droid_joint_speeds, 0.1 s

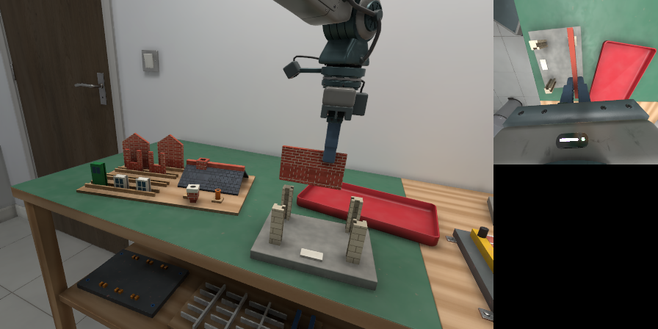R joints -1 56 3 48 -3 76 54, 743 32 166, 0 0 -100, 76 65 0, 8. Torso joints 531. Camera 361 -291 305, 50 80 -33, 85 -52 5

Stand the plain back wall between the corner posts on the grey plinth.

[0.07, 0.28, -0.01, -0.52, 0.00, 0.24, -0.10, 0.93, -0.001]
